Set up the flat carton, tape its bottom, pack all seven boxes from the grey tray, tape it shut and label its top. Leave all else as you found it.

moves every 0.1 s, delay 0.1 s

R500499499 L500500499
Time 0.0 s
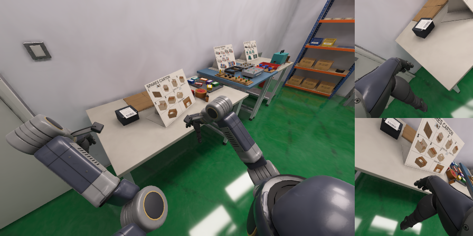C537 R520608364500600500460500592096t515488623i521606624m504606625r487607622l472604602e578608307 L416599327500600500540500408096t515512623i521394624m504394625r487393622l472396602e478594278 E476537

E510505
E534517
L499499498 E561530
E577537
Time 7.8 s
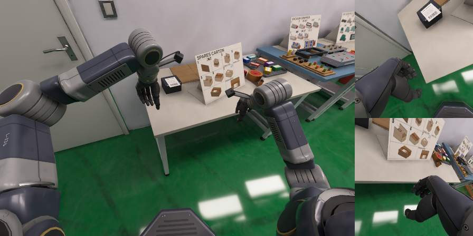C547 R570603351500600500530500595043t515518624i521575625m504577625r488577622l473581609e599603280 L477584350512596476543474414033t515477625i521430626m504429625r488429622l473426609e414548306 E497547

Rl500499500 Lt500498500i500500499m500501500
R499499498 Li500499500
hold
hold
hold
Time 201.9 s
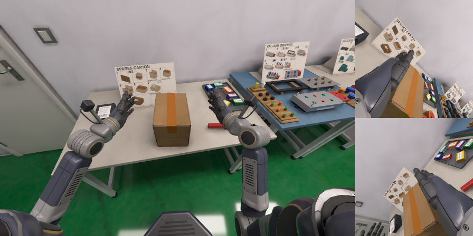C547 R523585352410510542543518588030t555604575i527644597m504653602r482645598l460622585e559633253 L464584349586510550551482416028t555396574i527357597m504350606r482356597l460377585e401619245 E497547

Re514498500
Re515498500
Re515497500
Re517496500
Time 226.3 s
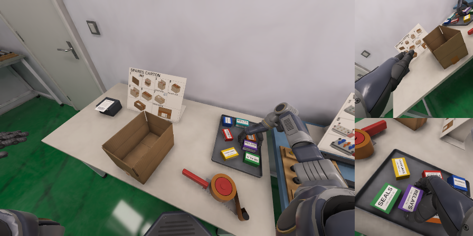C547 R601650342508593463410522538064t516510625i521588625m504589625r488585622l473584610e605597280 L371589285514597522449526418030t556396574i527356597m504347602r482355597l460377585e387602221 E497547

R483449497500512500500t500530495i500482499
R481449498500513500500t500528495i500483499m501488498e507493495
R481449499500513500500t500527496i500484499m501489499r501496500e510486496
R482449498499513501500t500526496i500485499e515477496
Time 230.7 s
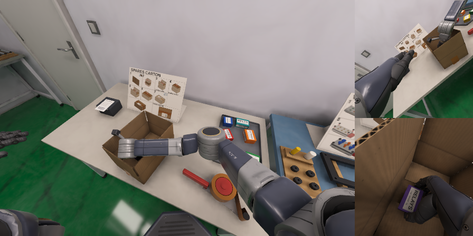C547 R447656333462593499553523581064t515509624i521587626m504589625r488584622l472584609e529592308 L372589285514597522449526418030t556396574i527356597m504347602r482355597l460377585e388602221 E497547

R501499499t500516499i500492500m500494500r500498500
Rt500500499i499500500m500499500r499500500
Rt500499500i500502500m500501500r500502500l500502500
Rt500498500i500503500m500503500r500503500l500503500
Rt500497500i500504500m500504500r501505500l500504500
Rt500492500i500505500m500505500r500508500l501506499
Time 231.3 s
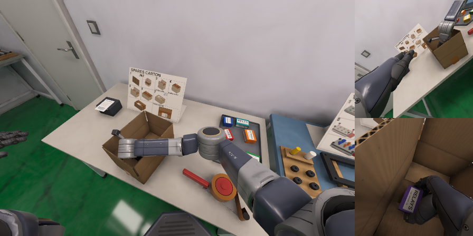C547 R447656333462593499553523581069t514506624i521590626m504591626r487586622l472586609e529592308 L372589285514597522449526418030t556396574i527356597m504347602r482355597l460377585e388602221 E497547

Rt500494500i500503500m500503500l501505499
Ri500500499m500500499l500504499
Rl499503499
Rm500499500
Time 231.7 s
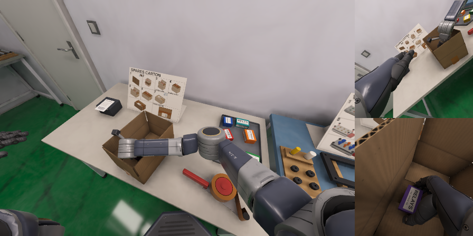C547 R447656333462593499553523581078t514500624i521593625m504594625r487594622l473593608e529592308 L372589286514597522449526418030t556396574i527356597m504347602r482355597l460377585e388602221 E497547

R501488499i500501500e499492503
R501469499e500483508
R501454500
R501448499
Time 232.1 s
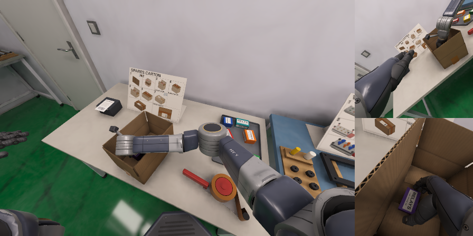C547 R447647333462593499553523581079t514500624i521594625m504594625r487594622l472595607e530589310 L372590285514597522449526418030t556396574i527356597m504347602r482355597l460377585e388602221 E497547

R501446499
R501447499e497474508
R501447499e496472507
R501447499e495473505
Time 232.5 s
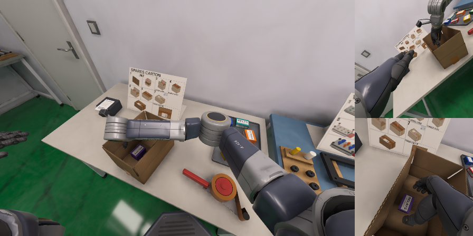C547 R447624333462593499553522581079t514500624i521594625m504593625r487594622l472595607e530579314 L372589285514597522449526418030t556396574i527356597m504347602r482355597l460377585e388602221 E497547

R506449500500497499500e500476505
R514451502501492499500e510478507
R526460504501488498500e525483509
R540475505501485497500e542490510
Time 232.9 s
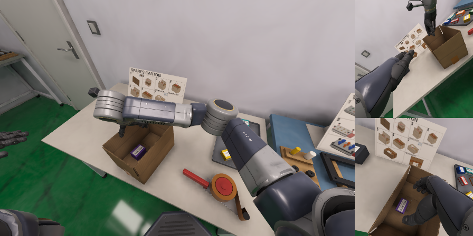C547 R451602334464593497547521586079t514500624i521594625m504593625r487594622l472595607e532569316 L372589286514597522449526418030t556396574i527356597m504347602r482355597l460377585e388602221 E497547

R549488507501483497500e553497508
R552496508501483498500e557505503
R552499507501483498500e559505498
R552499507501483497500
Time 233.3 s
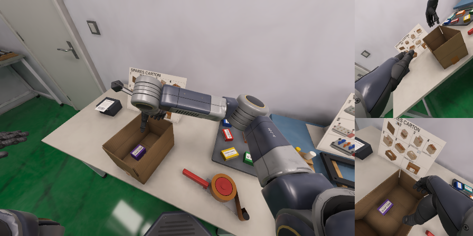C547 R472598337469595490525518595079t514500624i521594625m504593625r487594622l472595607e553567319 L371589285514597522449526418030t556396574i527356597m504347602r482355597l460377585e388602221 E497547

R552499507501483497500
R552500507501483497500
R552500507501483497500e553508478
R552499507501483497500e549506475
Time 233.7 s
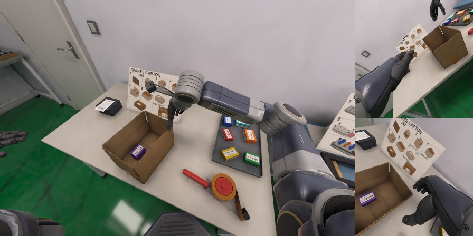C547 R495598340476596485501516599079t514500624i521594625m504593625r487594622l472595607e578570314 L371589285514597522449526418030t556396574i527356597m504347602r482355597l460377585e387601221 E497547

R552499507501483497500e545507472
R552500507501483497500e540509470
R552499507501483497500e534508470
R552499507502483497500e530507470
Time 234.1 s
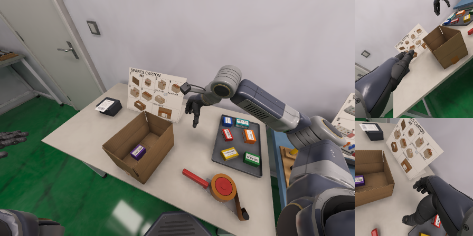C547 R517598344485597481476515596079t514500624i521594625m504593625r487594622l472595607e598574302 L371590285514597522449526418030t556396574i527356597m504347602r482355597l460377585e388602221 E497547

R552500507502483497500
R552500506501482497500
R552500507501482496500
R552500507501483496500
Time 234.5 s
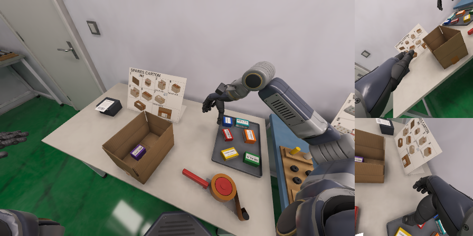C547 R540598347494598481453514587079t514500624i521594625m504593625r487594622l472595607e609577289 L371589286514597522449526418030t556396574i527356597m504347602r482355597l460377585e387602221 E497547

R552501506502483497500e512500482
R551504506502483497500e510498485
R550510506501483497500e506502489
R547518506501482497500e503505492
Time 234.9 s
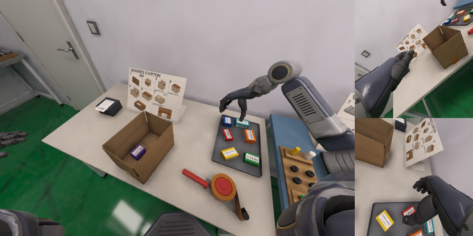C547 R563599350503598483433515573079t514500624i521594625m504593625r487594622l472595607e614578282 L371589286514597522449526418030t556396574i527356597m504347602r482355597l460377585e387602222 E497547

R544525506502482497500e502506493
R541530505502483496500e501506495
R539534504501483496500e499506498
R538535504501483497500
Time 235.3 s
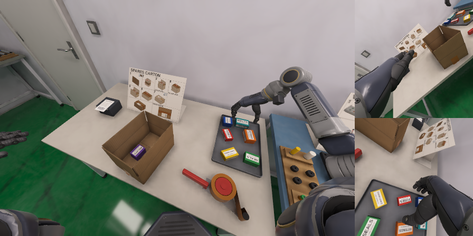C547 R582611353511598486417517553079t514500624i521594625m504593625r487594622l472595607e615580278 L371589286514597522449526418030t556396574i527356597m504347602r482355597l460377585e387602221 E497547

R537536504502483497500
R537536504502482497500
R537535504502482496500
R537535504502483496500
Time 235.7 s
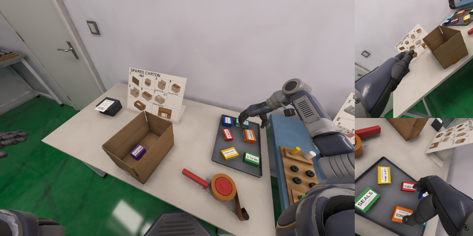C547 R598627355518598492407520530079t514500624i521594625m504593625r487594622l472595607e613583279 L371589286514597522449526418030t556396574i527356597m504347602r482355597l460377585e387602221 E497547

R529527502501487497500
R514512500501493499500
hold
hold
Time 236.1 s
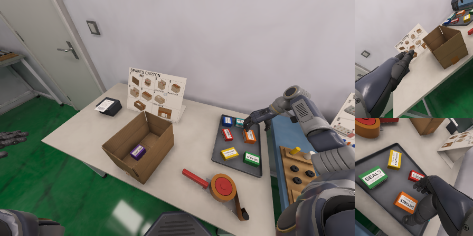C547 R608636356522598496404522516079t514500624i521594625m504593625r487594622l472595607e611583283 L371589285514597522449526418030t556396574i527356597m504347602r482355597l460377585e387602221 E497547

hold
hold
R500500500
hold
R499500500
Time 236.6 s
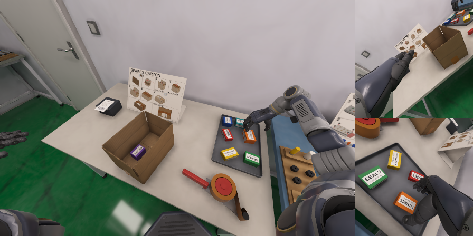C547 R608636356522598496404522516079t514500624i521594625m504593625r487594622l472595607e611583283 L371589285514597522449526418030t556396574i527356597m504347602r482355597l460377585e387602221 E497547

hold
hold
hold
R501518498t501506500i500495500m500495500r500495500l501496502e498504500
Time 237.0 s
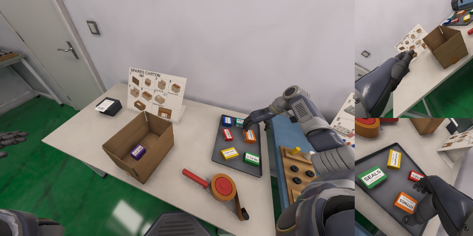C547 R608636357522598496404522516079t514500624i521594625m504593625r487594622l472595607e611583283 L371589285514597522449526418030t556396574i527356597m504347602r482355597l460377585e387602221 E497547

R501537498e494512501
R501541499t500504501i500497501m500499500e491515502
R500535499t500512500i500493500m500497499e492512503
R500526499t500501500i500499500m500499500
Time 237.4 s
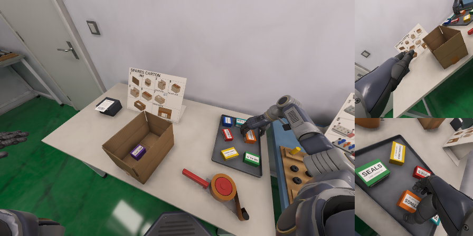C547 R608650356522598496404522516069t515505625i521589626m504590625r487589622l473591609e608587284 L371589285514597522449526418030t556396574i527356597m504347602r482355597l460377585e387602221 E497547

R500519499t500498500
R501509499
hold
hold
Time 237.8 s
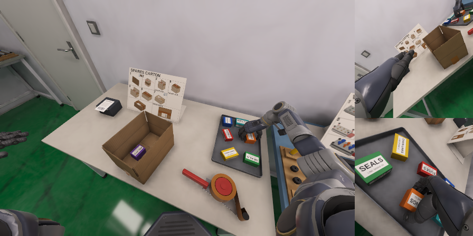C547 R608657356522598496404522516068t515505625i521588625m504588625r487589622l473591609e606590285 L371589285514597522449526418030t556396574i527356597m504347602r482355597l460377585e387602221 E497547

hold
Rt500507500i500492500m500492500r500492500l500490501
R500500499t500510500i500488500m500488500r500488500l500487501
Rt500510500i500488500m500488500r500488500l500489500
Rt500509500i500499500m500495500r500495500l500498499
Rt500504499i500498499m500499499r500496500l500497500
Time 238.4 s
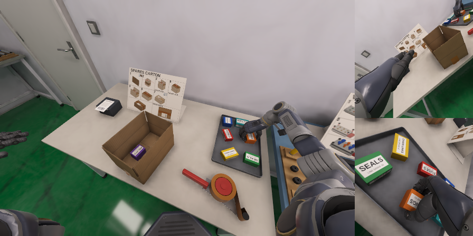C547 R608658356522598496404522516051t515512625i521578625m504579626r487578622l473578610e606590285 L371589285514597522449526418030t556396574i527356597m504347602r482355597l460377585e387602221 E497547

Rt501517498i500492499m500496499r500498500
Rt502528494i500484498m500492498r500496499
R500499499t502532492i500483497m500491498r500495499
R499487499500501500500t502533491i500481496m500488497l500498500
